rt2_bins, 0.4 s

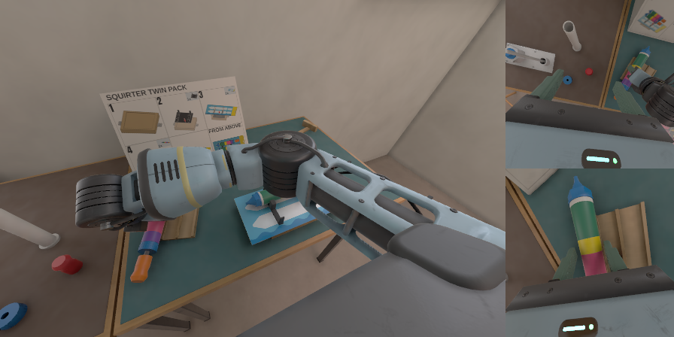R 537 127 40, 41 -2 -91, -29 -95 -11, 50. L 465 322 271, 41 7 -91, 1 -100 -7, 93. Base. Head -22 45. Camera 216 -31 463, 65 -27 -71, -38 -93 0

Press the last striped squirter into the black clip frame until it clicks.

0 128 128 123 128 128 128 138 128 128 128 128 128 128 40 128 128 128 128 128
